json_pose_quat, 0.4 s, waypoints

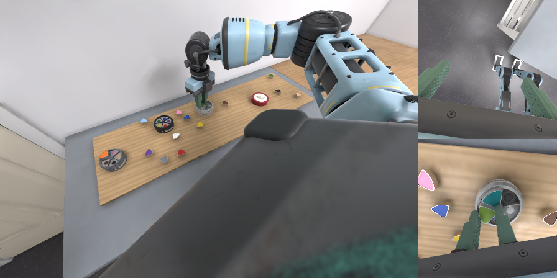R 527 -365 861, -1 1 -100, 3 -100 -1, 23. L 360 318 998, -1 0 -100, 0 -100 0, 110. Base. Head -46 54. Camera 181 -52 1251, 41 -42 -81, -72 -70 0
{"right": {"position": [0.527, -0.365, 0.861], "rotation": [0.003, -1.000, -0.017, 0.003], "gripper": 0.023}, "left": {"position": [0.360, 0.318, 0.998], "rotation": [0.001, 1.000, 0.000, -0.003], "gripper": 0.110}, "base": [0.000, 0.000, 0.000], "head": [-0.800, 0.949]}

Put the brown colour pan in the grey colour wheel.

{"right": {"position": [0.527, -0.365, 0.864], "gripper": 0.038}}
